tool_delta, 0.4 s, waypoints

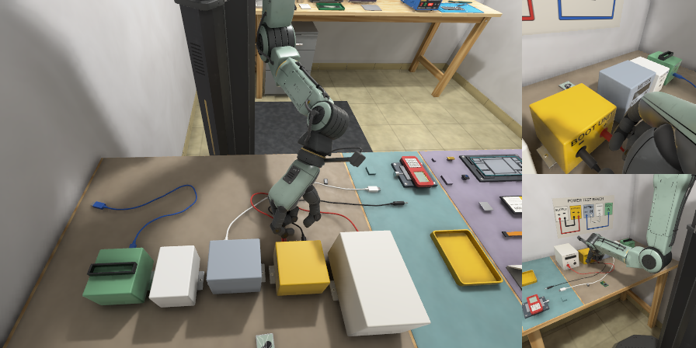R 104 522 270, 23 90 -37, -89 4 -46, 14, tips 22 33 129, 23 79 130, 8 53 89, -13 48 80. Base. Camera 564, 2 76 65, 100 -3 0

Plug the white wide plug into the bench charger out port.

R500398503528497457501t500500500i500500500m500500500r500500500 B500500500
